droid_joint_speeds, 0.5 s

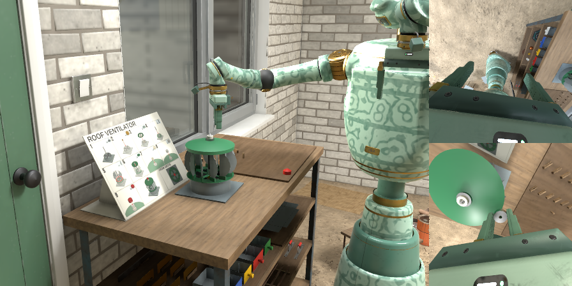R joints 69 52 -49 76 120 -135 -89, 519 -423 236, -1 -1 -100, -42 -91 1, 27. L joints 133 50 -105 102 -106 124 -147, 421 260 433, 0 0 -100, 42 -91 0, 110. Torso joints 409. Base. Camera 1428 859 621, -55 -79 -28, -82 57 0

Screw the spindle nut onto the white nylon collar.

[0.20, -0.39, 0.01, -0.45, -0.15, -0.09, -0.34, 1.00, 0.00, 0.00, 0.00, 0.00, 0.00, 0.00, 0.00, 0.00, 0.000, 0.000, 0.000, 0.000]
